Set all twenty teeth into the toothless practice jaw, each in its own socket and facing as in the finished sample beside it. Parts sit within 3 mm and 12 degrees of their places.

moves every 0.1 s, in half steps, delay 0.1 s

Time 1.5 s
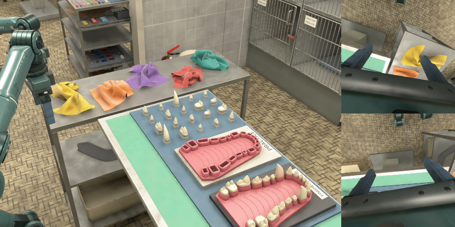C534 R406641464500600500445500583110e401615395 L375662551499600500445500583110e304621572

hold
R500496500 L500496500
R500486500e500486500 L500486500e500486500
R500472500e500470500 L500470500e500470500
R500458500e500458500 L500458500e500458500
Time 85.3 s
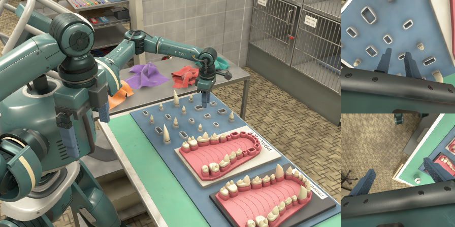C534 R457609394500600500535500594110e399582357 L531702573499600501451500413030e457634587

L456516634501570498500
L460542625501566498500
L468554599502552501500
L481546562502534501500
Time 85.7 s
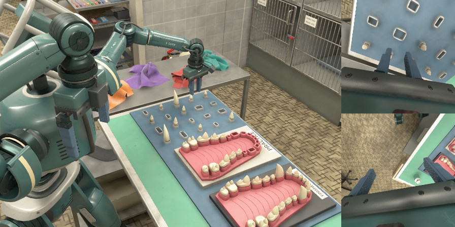C534 R457609394500600500535500594110e399582357 L522707601499600500416499446030e452632588

L491528528502518501500
hold
L500502500
hold
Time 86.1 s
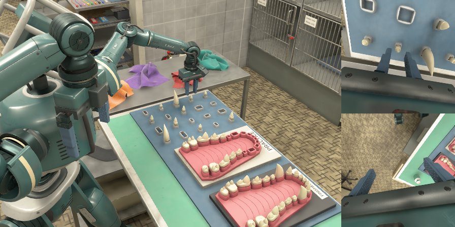C534 R457609394500600500535500594110e399582357 L520712606498600501410499456030e452632588

hold
L503512499
L503524499
L501530498501500498500
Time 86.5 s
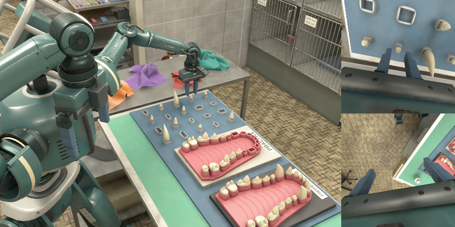C534 R457609394500600500535500594110e399582357 L520715606498600501410499456030e453633588

L500526500
L500516500
L500508500500500500470
hold
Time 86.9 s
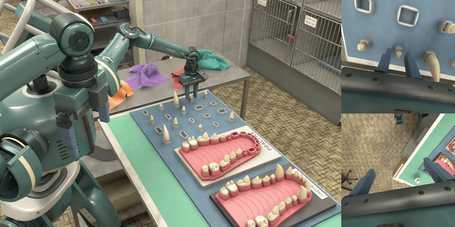C534 R457609394500600500535500594110e399582357 L520719606499600502410500456028e454634587

hold
hold
hold
hold
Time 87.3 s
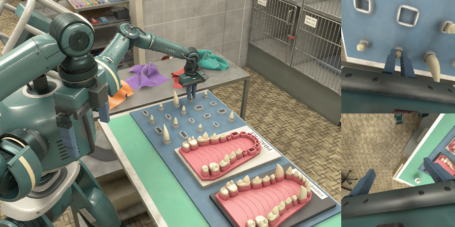C534 R457609394500600500535500594110e399582357 L520719606499600502410500456012e454634587

L500498500
L500488500
L500474500
L502450497500498500500
L506430487500494500500
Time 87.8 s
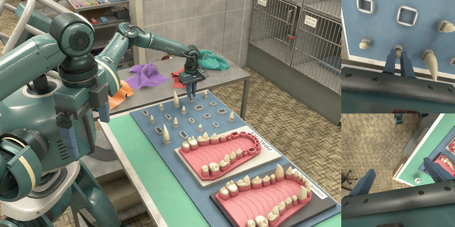C534 R457609394500600500535500594110e399582357 L521713606499600502411500455012e453632588

L518436459500484500500
L529456428497470501500
L541480398497458501500
L551494380500450500500
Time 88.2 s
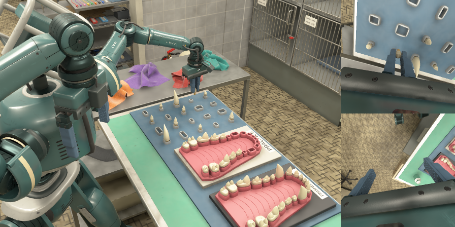C534 R457609394500600500535500594110e399582357 L526703592499600501421500439012e454632587

L555502371500446500500
L555500371498444499500
L556500372498444499500
L556500372500444500500
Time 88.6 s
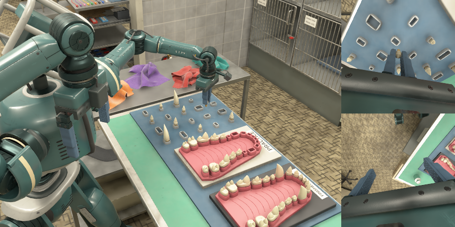C534 R457609394500600500535500594110e399582357 L538703565499600501451501413012e466642584

L556502372500444500500e583560454
L554500372500446500500
L555498373500446500500
L554502372500444500500
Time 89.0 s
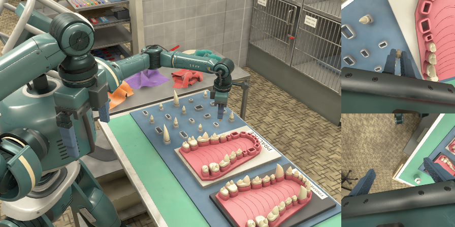C534 R457609394500600500535500594110e399582357 L550703538499600502488501401012e484654572

L554502372500444500500
L551502376500446500500
L549502383500450500500
L543504399501456498500
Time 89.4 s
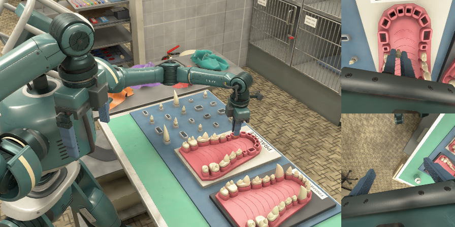C534 R457609394500600500535500594110e399582357 L561704512498600502527502404012e500660552

L529512431501470498500
L515518462498482499500
L506514487
L501506498
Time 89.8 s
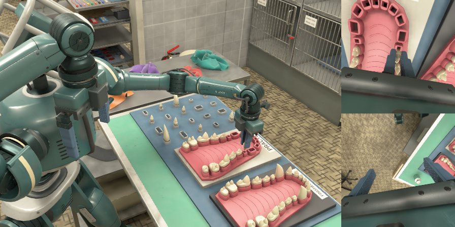C534 R457609394500600500535500594110e399582357 L565707502498600501541502409012e504662543

hold
hold
L500504500
L500510500503500499500
L500516500
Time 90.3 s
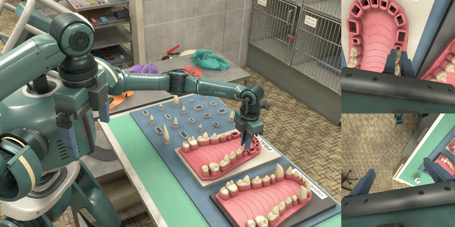C534 R457609394500600500535500594110e399582357 L565707502499600501541502409012e504662543

L500520500
L500522500
L500520500
L500512500
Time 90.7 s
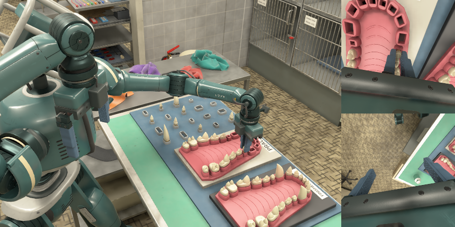C534 R457609394500600500535500594110e399582357 L565712503499600503541503409012e504664543

hold
L500500500
hold
L500500500500500500510
L500500500500500500507
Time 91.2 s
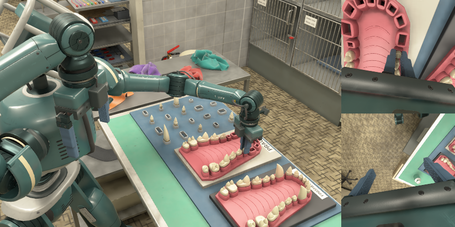C534 R457609394500600500535500594110e399582357 L565712503499600503541503409012e504664543

hold
hold
L500498500
L500488500
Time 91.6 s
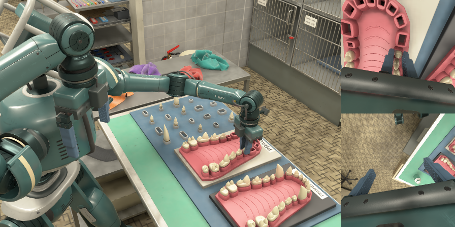C534 R457609394500600500535500594110e399582357 L565712503499600503541503409019e504664543

L500474500
L501456503500502500500
L497448512500504500511
L491462539500516500500
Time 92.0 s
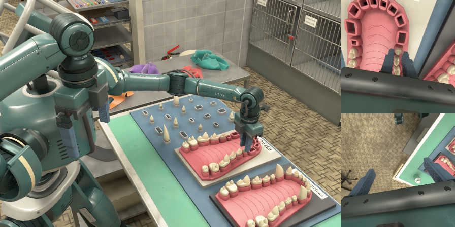C534 R457609394500600500535500594110e399582357 L565706503499600503540503409019e504661544

L483484573500528500500
L477498607500540500500
L471500627499550502500
L468500635499554502500
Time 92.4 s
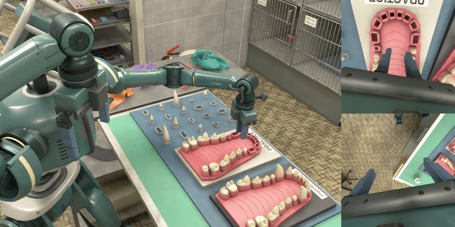C534 R457609394500600500535500594110e399582357 L561702520499600503519503402030e496658559

L467500637498556499500
L469500638500556500500
L468500639500554500500
L466500638500554500500
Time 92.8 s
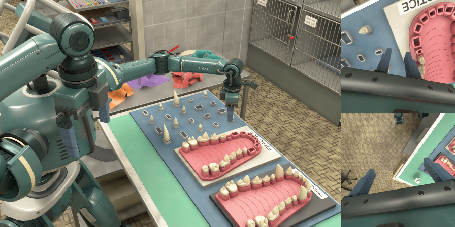C534 R457609394500600500535500594110e399582357 L554702549499600502479501402030e482652574

L465500640500556500500
L468500639500556500500
L468500639502556501500
L468502639502556501500
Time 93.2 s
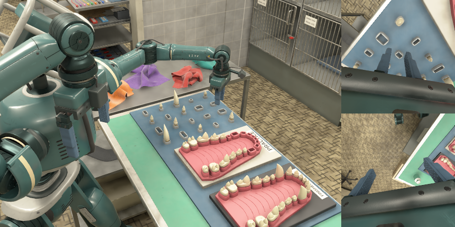C534 R457609394500600500535500594110e399582357 L547702578500600501443500418030e471646582

L466508638502554501500
L469530630502552501500
L473552617502546501500
L481552579502532501500
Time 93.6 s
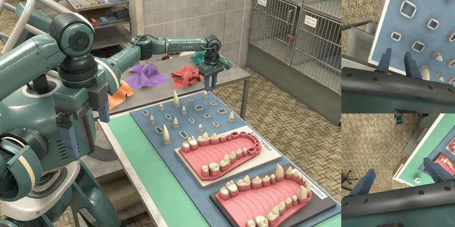C534 R457609394500600500535500594110e399582357 L540706606499600501416499445030e470646582

L491538542500518500500
L497520515
L499508504503504499500
hold
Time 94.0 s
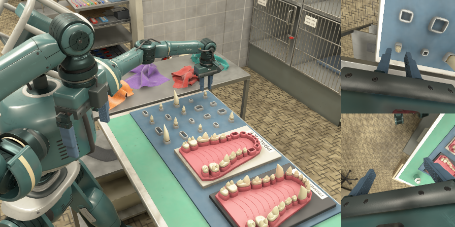C534 R457609394500600500535500594110e399582357 L538712615499600500411499455030e472648581

L501500498500500500500
hold
hold
L500510500
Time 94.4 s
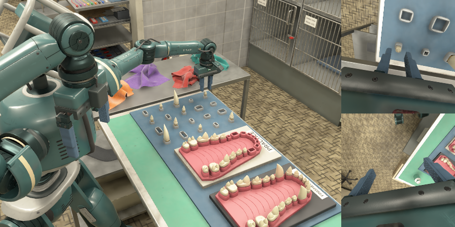C534 R457609394500600500535500594110e399582357 L538713615499600501410499456030e472648581

L500522500
L501528498
L499526497
L498516499
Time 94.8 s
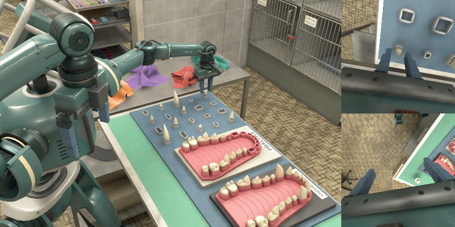C534 R457609394500600500535500594110e399582357 L538717615499600501410499456030e473649581

L500508500500500500470
hold
hold
hold
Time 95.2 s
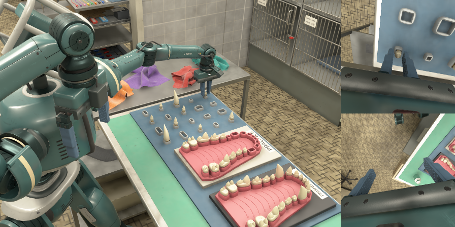C534 R457609394500600500535500594110e399582357 L538719615499600501410499456013e473650580

hold
hold
L500498500
L500490500
L500478500
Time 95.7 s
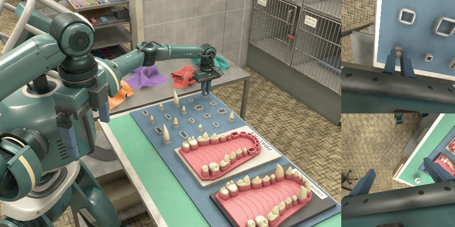C534 R457609394500600500535500594110e399582357 L538718615499600501410499456012e473649581

L500452500
L500430493500496500500
L505428467500484500500
L511442440500470500500
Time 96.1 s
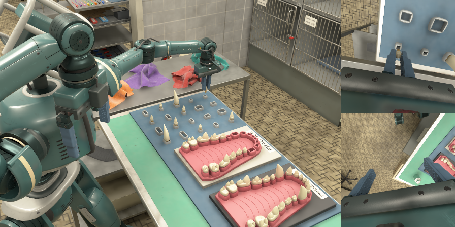C534 R457609394500600500535500594110e399582357 L538707613499600501412499453012e470645582

L517466406500454500500
L521486382498440499500
L521498370497432501500
L522502368497432501500
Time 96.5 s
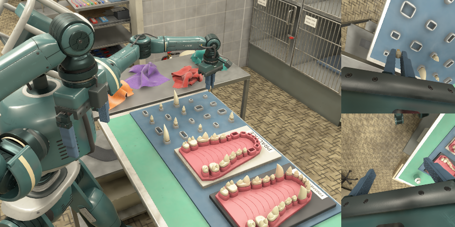C534 R457609394500600500535500594110e399582357 L542701593499600502433501425012e468643583

L524502367498432499500
L525502368500430500500
L524500370500430500500
L521500370500430500500e550526468
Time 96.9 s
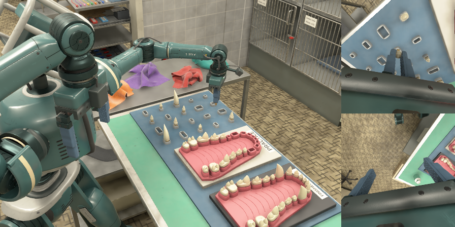C534 R457609394500600500535500594110e399582357 L547701565499600502477501403012e475649579

L521500370500430500500
L522500373499432502500
L520510383499438502500
L516518400498446499500
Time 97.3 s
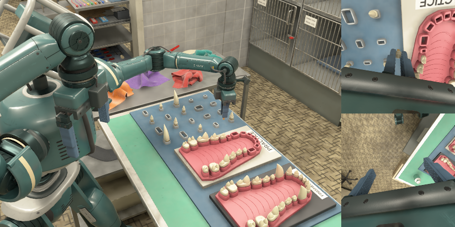C534 R457609394500600500535500594110e399582357 L551702538498600502525502403012e487655569

L509524432500464500500
L504524464500480500500
L502518487
hold
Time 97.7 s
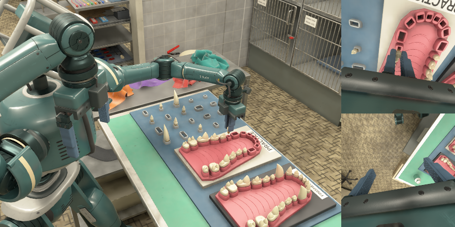C534 R457609394500600500535500594110e399582357 L553706526498600502547502412012e491658565

hold
hold
L501504503500498500500
L499508504
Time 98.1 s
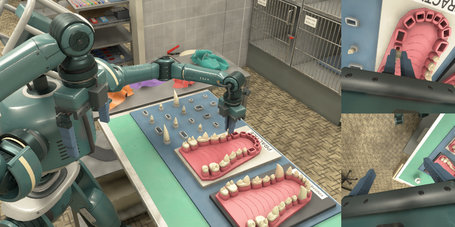C534 R457609394500600500535500594110e399582357 L553707526498600502547502412012e491658565

L501514503
L500520500498500499500
L500522500
L499520502
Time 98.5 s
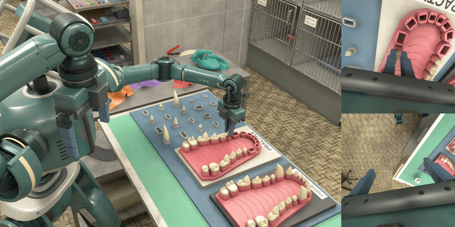C534 R457609394500600500535500594110e399582357 L553711526499600501548502412012e490659565

L500512500
hold
hold
L500500500500500500510
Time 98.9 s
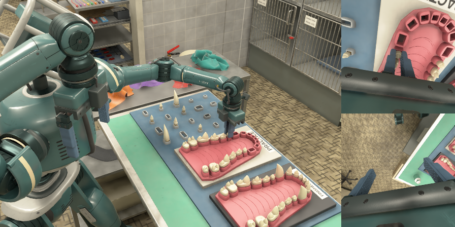C534 R457609394500600500535500594110e399582357 L553712526499600501548501412012e490660565

L500500500500500500507
hold
hold
L500494500
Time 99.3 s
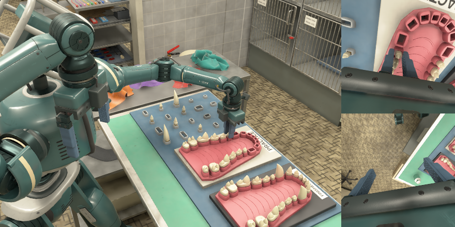C534 R457609394500600500535500594110e399583357 L553712526499600501548501412019e490660565

L500486500
L499466502500498500500
L494446506500496500500
L478442519500488500509
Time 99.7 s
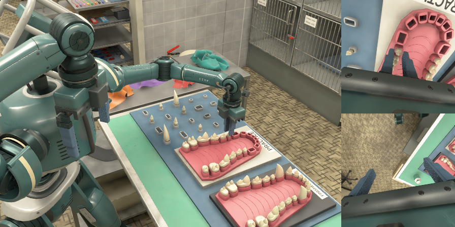C534 R457609394500600500535500594110e399582357 L553706526499600501549501413019e490658566

L457458539500474500500
L435478562500458500500
L416494579499446502500
L406498587499438502500
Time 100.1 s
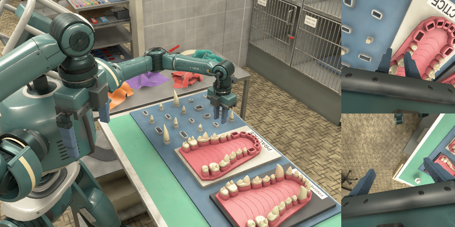C534 R457609394500600500535500594110e399583357 L540700538499600501571501430028e477650578

L403500589501436503500
L403500589501438503500
L403500589500438500500
L404500590500438500500e386414513
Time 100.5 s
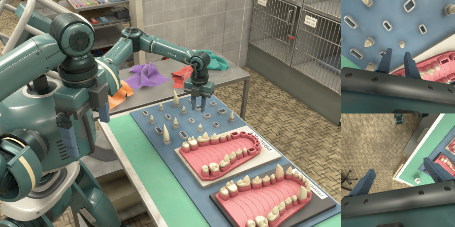C534 R457609394500600500535500594110e399582357 L520699557499600501595501469028e453631587

L404500590499438502500e388432502
L404506590499438502500
L403516592502438501500
L409532586502440501500
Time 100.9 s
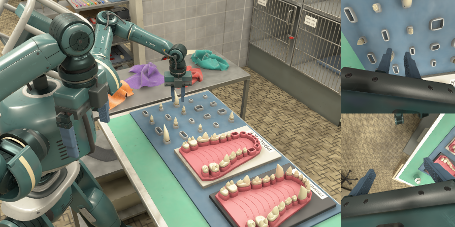C534 R457609394500600500535500594110e399582357 L499701576499600501599501514028e431618586

L419556578500446500500e446482488
L439560560500460500500e470498495
L461544537501476503500
L482522517502490501500
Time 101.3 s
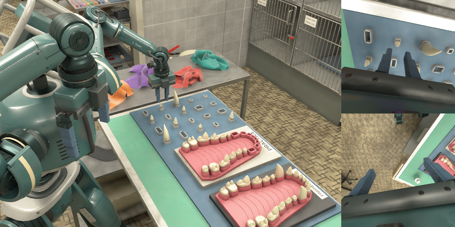C534 R457609394500600500535500594110e399582357 L486711589498600500590501543028e424616584

L495508504500496500500
L499502502
hold
hold
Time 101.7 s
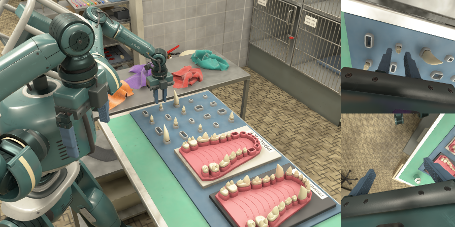C534 R457609394500600500535500594110e399582357 L485712589498600500589501545028e424616584

L503510499502502501500
L503522499
L502528501
L499526502
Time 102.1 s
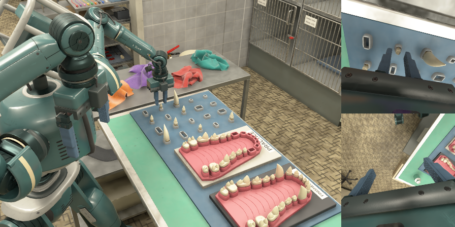C534 R457609394500600500535500594110e399582357 L485716589498600501590501544028e426617585

L500516500
L500508500500500500472
hold
hold
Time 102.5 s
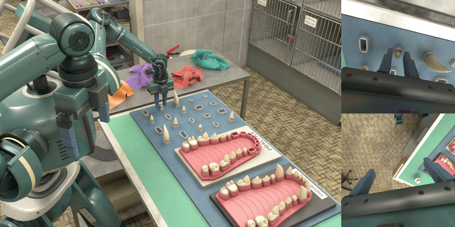C534 R457609394500600500535500594110e399582357 L485718589498600501590502544016e427617586

hold
hold
hold
L500498500
L500488500
